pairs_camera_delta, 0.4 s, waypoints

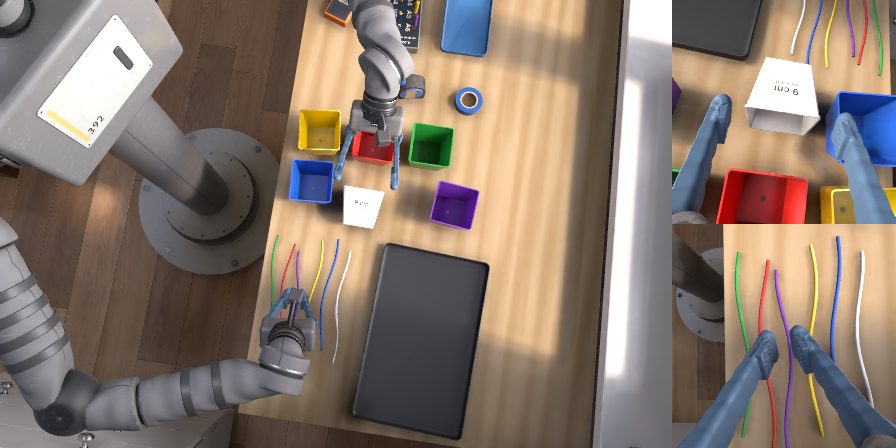R -86 154 1133, 2 -36 93, 100 4 -1, 13. L 63 -98 1120, -10 73 67, -99 -16 3, 102. Camera 1211, 0 -16 -99

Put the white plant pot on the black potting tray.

R: position x=+1 y=-2 z=+39 rotation rx=+0.0 ry=-0.1 rz=-0.5 | L: position x=-3 y=+27 z=+36 rotation rx=-0.1 ry=+0.0 rz=+0.1
